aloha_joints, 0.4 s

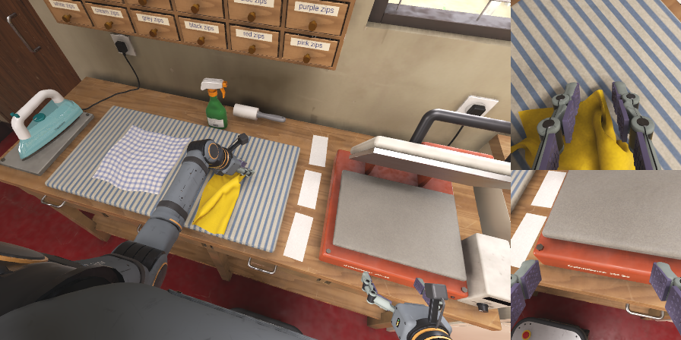R joints -60 40 134 -16 -22 -133, 325 -238 969, 77 17 -61, 19 -98 -4, 106. L joints 12 8 74 32 -60 134, 586 193 867, 46 -34 -82, -59 -81 0, 34. Torso joints 867. Camera 121 19 1589, 54 16 -83, 28 -96 0
[0.210, 0.132, 1.287, 0.560, -1.039, 2.341, 0.32, -1.051, 0.699, 2.343, -0.281, -0.382, -2.320, 1.00, 0.867]

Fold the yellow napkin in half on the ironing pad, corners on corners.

[0.231, 0.117, 1.234, 0.552, -1.007, 2.324, 0.32, -1.051, 0.699, 2.343, -0.281, -0.381, -2.320, 1.00, 0.867]
